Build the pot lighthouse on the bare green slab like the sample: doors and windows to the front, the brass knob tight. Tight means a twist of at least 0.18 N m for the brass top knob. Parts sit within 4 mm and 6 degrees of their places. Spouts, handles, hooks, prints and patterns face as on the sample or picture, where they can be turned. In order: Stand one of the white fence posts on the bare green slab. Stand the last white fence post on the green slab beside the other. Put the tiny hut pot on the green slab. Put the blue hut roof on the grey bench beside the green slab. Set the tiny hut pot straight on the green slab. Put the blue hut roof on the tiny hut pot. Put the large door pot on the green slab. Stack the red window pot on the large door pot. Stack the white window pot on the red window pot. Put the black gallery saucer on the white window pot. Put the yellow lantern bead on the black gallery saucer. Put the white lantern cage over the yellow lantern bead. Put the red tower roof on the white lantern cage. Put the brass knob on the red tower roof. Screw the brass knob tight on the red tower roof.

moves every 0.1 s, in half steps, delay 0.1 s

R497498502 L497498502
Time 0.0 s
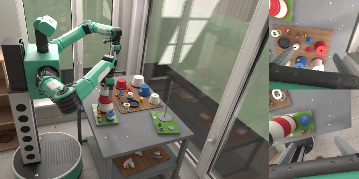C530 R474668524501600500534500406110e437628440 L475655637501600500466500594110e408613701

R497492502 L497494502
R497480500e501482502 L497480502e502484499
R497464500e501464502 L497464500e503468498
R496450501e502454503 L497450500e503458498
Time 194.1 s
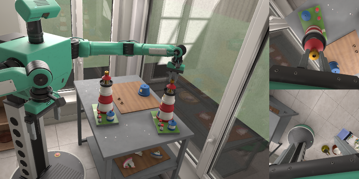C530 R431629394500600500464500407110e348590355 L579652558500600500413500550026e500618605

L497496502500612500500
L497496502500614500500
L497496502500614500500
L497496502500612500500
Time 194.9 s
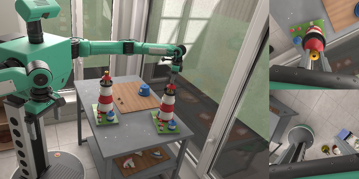C530 R431629394500600500464500407110e348590355 L579652558500600500531500595026e500616605

hold
hold
L497496502500476500511
L497496502500450500500
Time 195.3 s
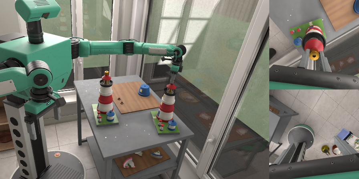C530 R431629394500600500464500407110e348590355 L579652558500600500527500596032e500616605

L496496501500420500500
L497498500500400500500
L499500498500390500500
L497500500500388500500
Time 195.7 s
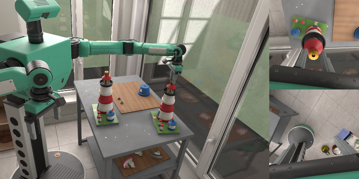C530 R431629394500600500464500407110e348590355 L579652558500600500460500592037e500617605

L497498500500386500500
L498498501500386500500
L498498501500388500500
L497498502502388499500
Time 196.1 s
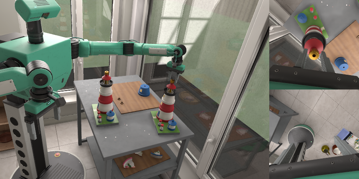C530 R431629394500600500464500407110e348590355 L579652558500600500405500532037e500618604

L498498501500388497500
L498498501500388497500
L497498502500388500500
L496498501500388500500
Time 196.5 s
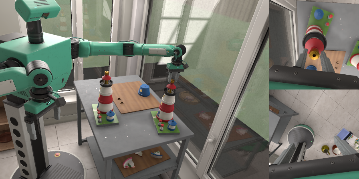C530 R431629394500600500464500407110e348590355 L579652558500600500412501452037e500619604

L497498500500388500500
L497498500499388498500
L498498501500388497500
L497498502502388499500
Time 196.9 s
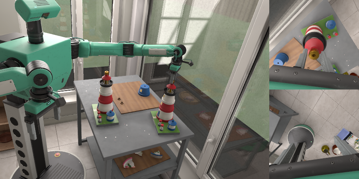C530 R431629394500600500464500407110e348590355 L579652558501600500475501403037e500620604

L498498501500388500500
L498498501500386500500
L497498500500386500500
L497498500500388500500
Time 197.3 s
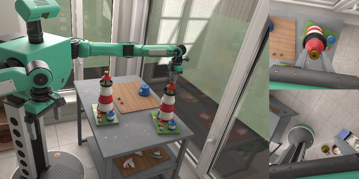C530 R431629394500600500464500407110e348590355 L579652558500600501555500417037e500621603

L496498501500388500500
L497498502502388499500
L498498501502388499500
L497498500499388498500
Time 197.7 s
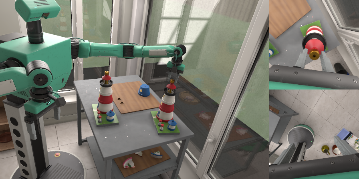C530 R431629394500600500464500407110e348590355 L579652558500600501599500484037e501623602

L497498500499388498500
L497498502500392500500
L498498501500410500500
L498498501500438500486e503510488
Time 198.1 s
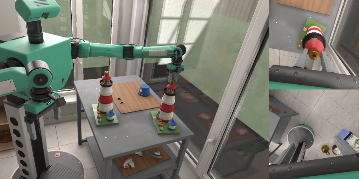C530 R431629394500600500464500407110e348590355 L579652558500600500582500557037e501625602

L498498501500488500500
L497498502500536500500
L498498501500576500500
L498498501500600500496
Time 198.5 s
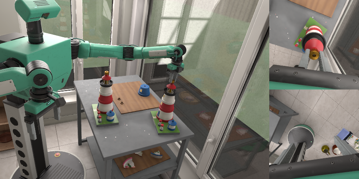C530 R431629394500600500464500407110e348590355 L579652558500600500591500541026e501625601

L497498502500612500500
L497498502500612500500
L497498502500612500500
L496498501501614502500
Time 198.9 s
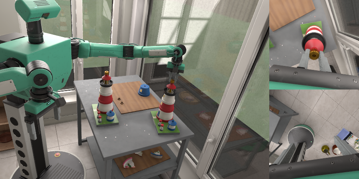C530 R431629394500600500464500407110e348590355 L579652558501600500592500462026e500623603

L496498501501614502500
L496498501501612502500
L496498501501612502500
L496498501501614502500
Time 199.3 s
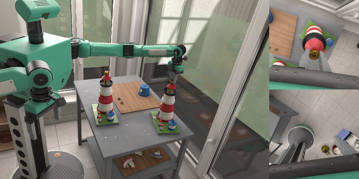C530 R431629394500600500464500407110e348590355 L579652558501600500534500406026e500621604

L497498502501614502500
L497498502501612502500
L497498502501612502500
L497498502501612502500
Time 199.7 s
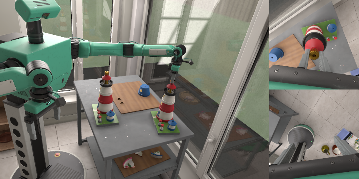C530 R431629394500600500464500407110e348590355 L579652558501600500453500412026e500620604

L497498502500614500500
L497498502500614500500
L497498502500612500500
L497498502500612500500
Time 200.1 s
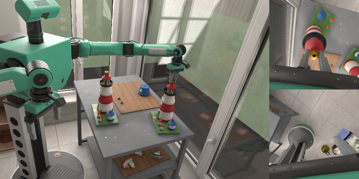C530 R431629394500600500464500407110e348590355 L579652558501600500403501475026e500619605

L497498502500612500500
L497498502500614500500
L497498502500614500500
L497498502500612500500
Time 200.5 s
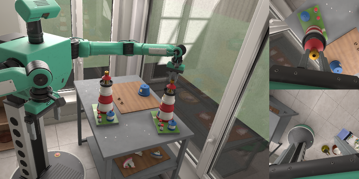C530 R431629394500600500464500407110e348590355 L579652558500600500417501555026e500617605

L497498502500612500500
L497498502500614500500
L497498502500614500500
L497498502500608500500
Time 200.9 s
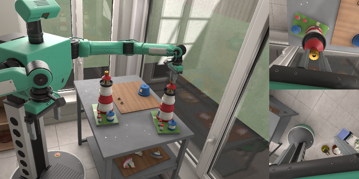C530 R431629394500600500464500407110e348590355 L579652558500600500485500599026e500616605

L497498502500590500500
L497498502500566500500
L497498502500536500500
hold
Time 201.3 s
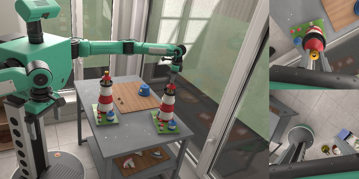C530 R431629394500600500464500407110e348590355 L579652558500600500534500594026e500616605

hold
L497496502500476500511
L497496502500450500500
L498498501500420500500
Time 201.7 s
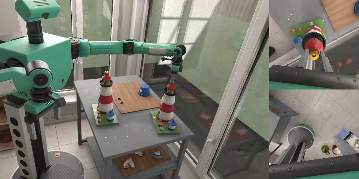C530 R431629394500600500464500407110e348590355 L579652558500600500518500598037e500616605

L497498500501398502500
L497498500501388502500
L497498500500388500500
L497498500502388499500
